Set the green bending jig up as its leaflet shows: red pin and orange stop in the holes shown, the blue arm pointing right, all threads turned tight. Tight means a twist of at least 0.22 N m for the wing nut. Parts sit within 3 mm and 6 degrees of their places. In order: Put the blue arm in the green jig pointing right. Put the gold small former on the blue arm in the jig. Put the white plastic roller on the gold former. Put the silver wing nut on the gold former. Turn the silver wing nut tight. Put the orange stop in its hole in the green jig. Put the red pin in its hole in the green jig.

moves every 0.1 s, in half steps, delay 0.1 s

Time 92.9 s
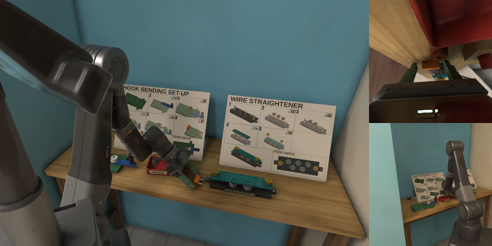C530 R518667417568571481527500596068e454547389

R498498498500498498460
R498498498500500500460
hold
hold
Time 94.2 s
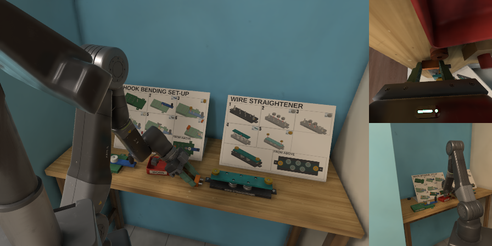C530 R518667417568571482526500596043e454547389

R498500500
hold
R498500500500500500500
hold
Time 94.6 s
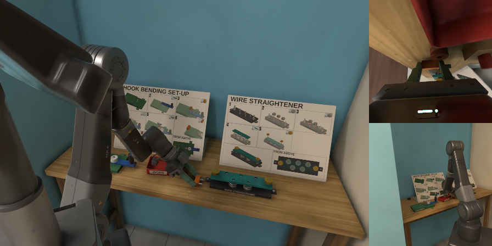C530 R518667417569570481526500596043e454547389

hold
R492476501
R482452504502500502500
R457440508503500510500
R435444514506500518500
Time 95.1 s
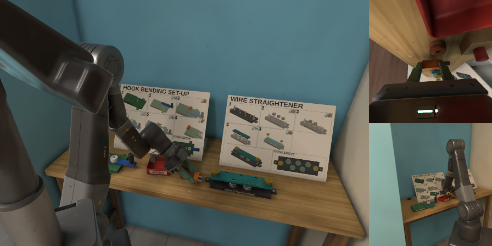C530 R515660418567572482526499596043e448543381

R429454517510498525500
R435466518513496531500
R439474518517496533500
R441478518517498533500
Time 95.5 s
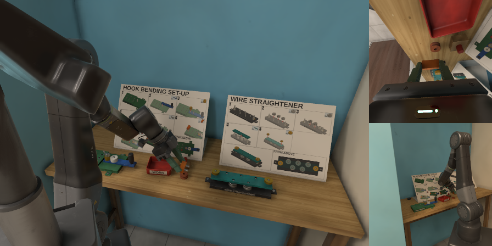C530 R500651422552585490525496597043e440539366

R439478518517496533500
R437478518519496530500
R435476518521496530500
R430474521523496530500
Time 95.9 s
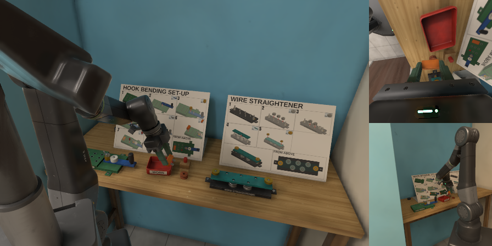C530 R487647426531595504524488596043e437537354

R418474526523496528500
R408474529523494526500
R400478530518496520500
R394482528513496515500
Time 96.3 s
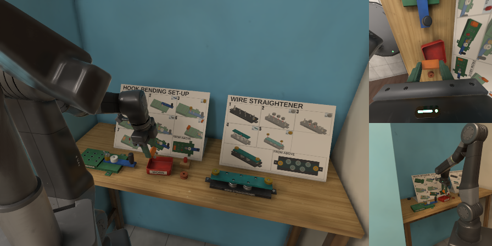C530 R469641432511597521524476594043e435537344

R392490528505496514500
R392498526500498516500
R394506524494496523500
R398512522491496531500
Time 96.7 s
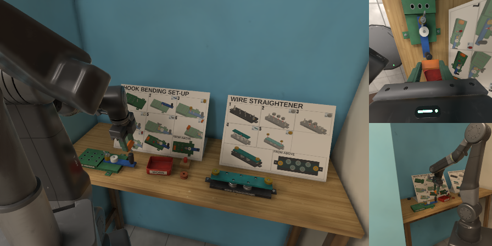C530 R445640438500597524525476594043e435537345

R408514521491496535500
R419516518493496537500
R429516515495494537500
R435514512498496538500
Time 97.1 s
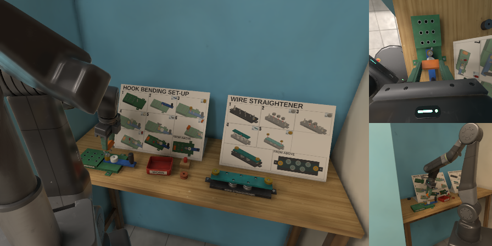C530 R426643442475595518526488596043e434537354

R437514512498496538500
R439514514499496536500
R437516514499496536500
R435518514501498536500
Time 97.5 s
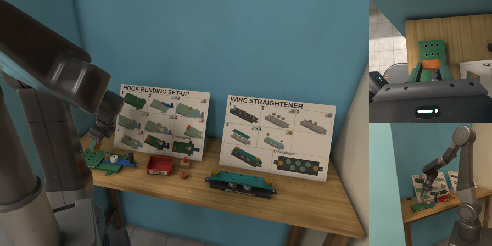C530 R413646445452586516525495597043e434538361

R439524514503498532500
R447530513502498526500
R463530510502500516500
R478528504
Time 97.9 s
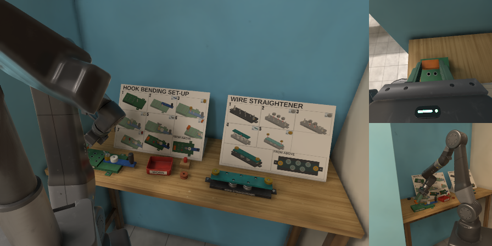C530 R400651448433572516523499597043e433540373

R490516501
hold
hold
hold
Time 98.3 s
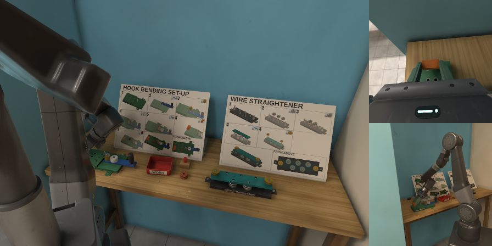C530 R397655449431571517524500597043e433542378

hold
hold
R502498496
hold
R502498498
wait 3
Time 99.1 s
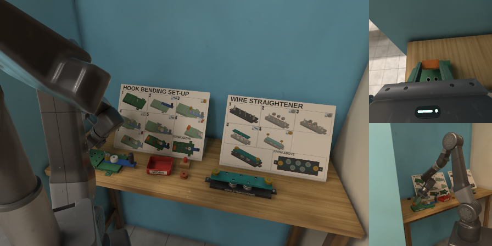C530 R397655449431571517524500597043e433542378

R502502498
R502508500
R502510500
R500508498
R500508498
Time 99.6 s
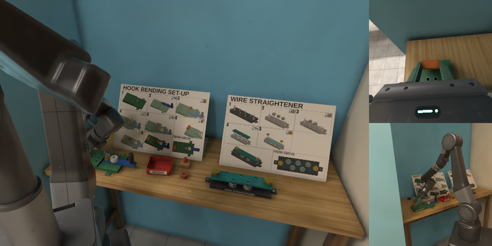C530 R398657449431571517524500597043e433542380

R500510498
R500510498
R500508498
R500508498
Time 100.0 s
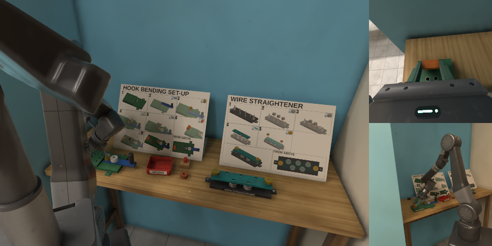C530 R397659449431571517524500597043e433543381

R500508498
R500508498
R500508500
R500498498
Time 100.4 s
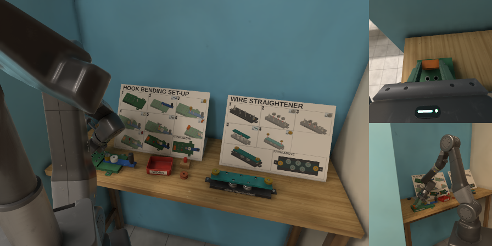C530 R397661449431571517524500597043e433543383

hold
hold
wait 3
R500500500500500500511
hold
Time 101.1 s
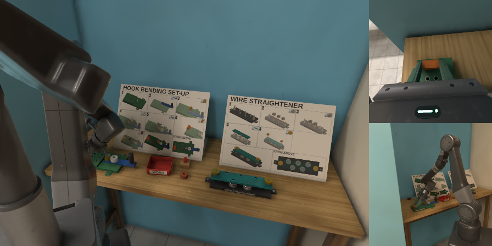C530 R397661449431571517524500597043e433543383

hold
hold
R500498498
hold
hold
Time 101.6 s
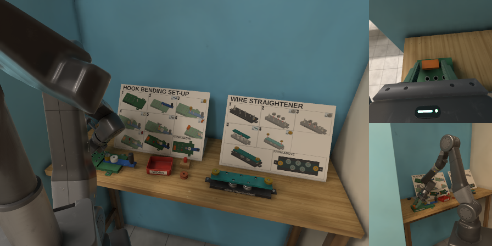C530 R397661449431571517524500597054e433543383

R500496498
R504476498
R512454497498502498486
R543448492491510493500
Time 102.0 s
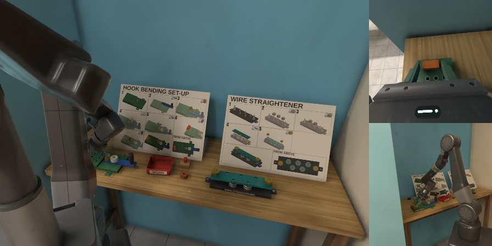C530 R398657449432571517524500597054e433542378

R575452491486520483500
R587462490483530471500
R585474490484536463500
R582482492486540459500
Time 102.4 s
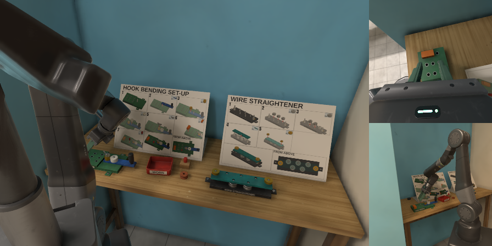C530 R412649447443580519538505592040e435539366

R580484494488544459500
R580484494492548463500
R582482492495550466500
R583484490496552474500
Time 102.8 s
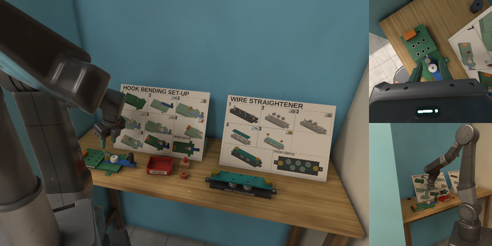C530 R430645445476594524566498575040e435537355

R586486492498554480500
R588486492501558488500
R587488490502560496500
R587490490500558502500
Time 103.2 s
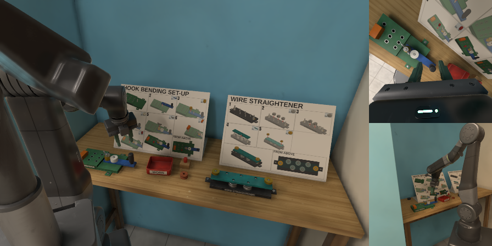C530 R451641443502596527592488537040e435537349

R589494489501558506500
R591498489503560508500
R593500487505560508500
R595504487503558510500
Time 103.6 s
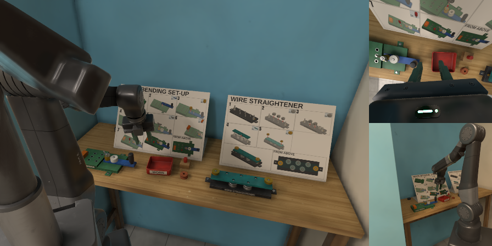C530 R468640441508596526600492499040e436537350

R597506489503558510500
R598512491505554508500
R594516491504546504500
R580522494504536500500
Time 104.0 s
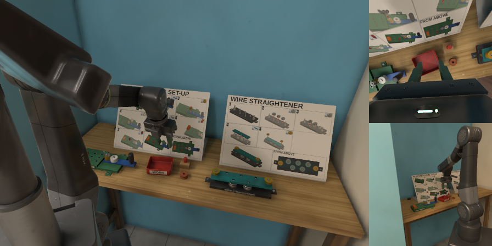C530 R492641438512596525589501454040e441538359

R562526498504526496500
R540528502504516496500
R522526504
R510514501
